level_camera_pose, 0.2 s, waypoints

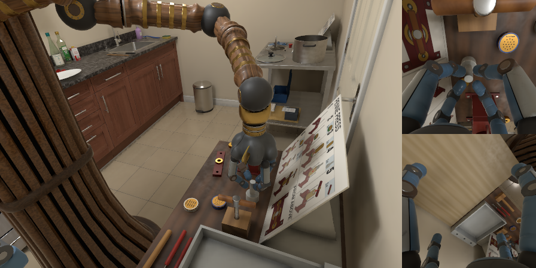R -269 222 38, 0 100 0, 43 0 90, 195, tips 0 -110 179, 109 0 179, 0 109 179, -109 0 179. L 107 512 523, 0 100 0, -94 0 -35, 26, tips 0 24 176, 22 0 175, 0 -22 175, -23 0 175. Camera 590, -5 53 85, 100 10 0
R433555260500600500543500590195t500500500i500500500m500500500r500500500 L527628381500600500406500465026t500500500i500500500m500500500r500500500

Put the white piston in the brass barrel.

L527628381500600500406500465029t500500501i499500500m500501500r501500500
